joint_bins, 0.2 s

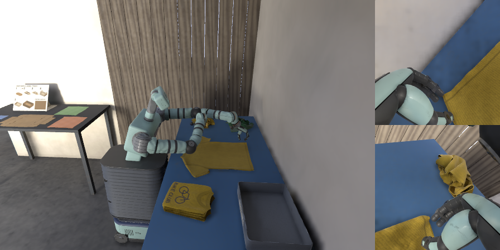R joints 98 5 -48 76 96 -90 21, 480 223 47, 0 0 -100, 5 100 0, 27, tips 12 20 104, 18 60 105, 4 60 105. L joints 108 35 -71 39 91 -71 50, 805 145 44, -1 0 -100, -100 3 1, 27, tips 12 -19 104, 18 -59 105, 3 -60 105. Torso joints 94. Base. Camera 542 -1346 848, -10 90 -42, 99 10 -2

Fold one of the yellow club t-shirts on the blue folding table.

129 122 129 118 128 131 118 88 128 128 128 128 128 128 128 128 128 129 122 129 117 128 130 122 87 128 128 128 128 128 128 128 128 128 128 128 128 128
